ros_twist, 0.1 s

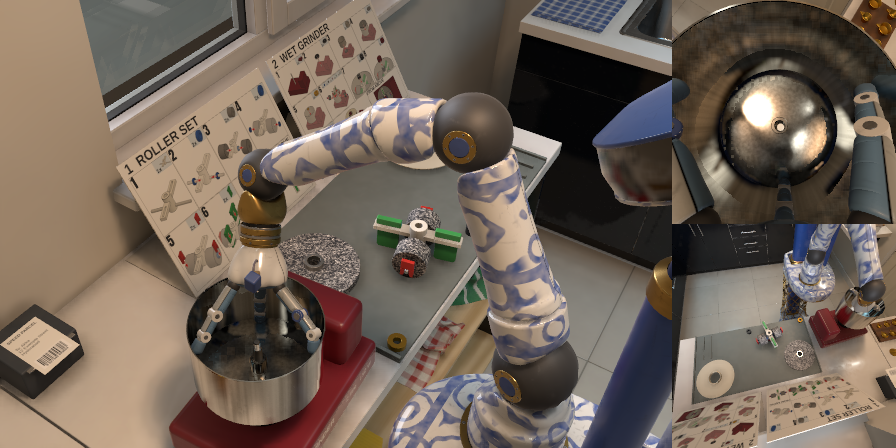R 439 131 1080, -23 48 -85, 97 10 -21, 142, tips 0 -102 129, 76 46 145, -85 50 139. Base. Camera -41 657 1961, 40 -62 -67, -84 -55 1

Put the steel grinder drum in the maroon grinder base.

twist: {linear: {x: 0.000, y: 0.001, z: -0.024}, angular: {x: 0.00, y: 0.00, z: 0.00}}
gripper: {position: 0.142}
thumb: {thumb_x: 0.000, thumb_y: 0.000, thumb_z: 0.000}
index: {index_x: 0.000, index_y: 0.000, index_z: 0.000}
middle: {middle_x: 0.000, middle_y: 0.000, middle_z: 0.000}
cmd_vel: {linear: {x: 0.000, y: 0.000}, angular: {z: 0.00}}
